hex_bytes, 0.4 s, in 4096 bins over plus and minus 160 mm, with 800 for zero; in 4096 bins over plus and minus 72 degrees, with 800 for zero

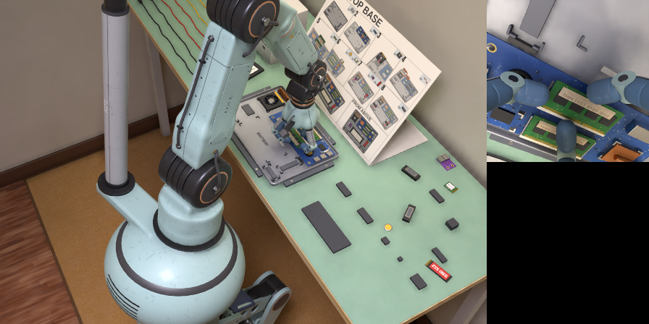R 144 1184 1027, 0 100 -1, -48 1 88, 35, tips 0 -25 132, 23 12 132, -22 11 132. Base. Camera 1199, 0 78 63, 100 0 0

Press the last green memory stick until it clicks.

8208837B77FA7ED800BD58007F38007FE80D801800800800800800800
